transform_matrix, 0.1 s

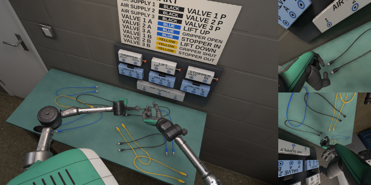R 573 -98 266, 88 47 2, -27 53 -81, 25, tips 15 27 124, 23 66 125, 6 67 125, -10 40 65, -21 39 59. L 620 80 51, 0 0 -100, -95 -30 0, 10, tips 17 -28 105, 18 -62 106, 6 -44 73, -10 -40 65, -21 -39 59. Base. Camera 52 -222 1104, 56 20 -80, 33 -94 -1
right matrix: 0.387 -0.265 0.883 0.573 -0.707 0.530 0.469 -0.098 -0.592 -0.805 0.017 0.266; gripper: 0.025; thumb: 0.015 0.027 0.124; index: 0.023 0.066 0.125; middle: 0.006 0.067 0.125; ring: -0.010 0.040 0.065; little: -0.021 0.039 0.059
left matrix: 0.300 -0.954 0.002 0.620 -0.954 -0.300 0.004 0.080 -0.003 -0.003 -1.000 0.051; gripper: 0.010; thumb: 0.017 -0.028 0.105; index: 0.018 -0.062 0.106; middle: 0.006 -0.044 0.073; ring: -0.010 -0.040 0.065; little: -0.021 -0.039 0.059
base: 0.000 0.000 0.000

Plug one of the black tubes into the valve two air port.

right matrix: 0.387 -0.265 0.883 0.572 -0.707 0.530 0.469 -0.098 -0.592 -0.806 0.017 0.266; gripper: 0.029; thumb: 0.015 0.024 0.125; index: 0.024 0.069 0.125; middle: 0.006 0.068 0.125; ring: -0.010 0.040 0.066; little: -0.021 0.039 0.060
left matrix: 0.301 -0.954 0.002 0.620 -0.954 -0.301 0.003 0.080 -0.003 -0.003 -1.000 0.052; gripper: 0.012; thumb: 0.018 -0.027 0.106; index: 0.018 -0.067 0.107; middle: 0.006 -0.044 0.075; ring: -0.010 -0.040 0.067; little: -0.021 -0.039 0.060
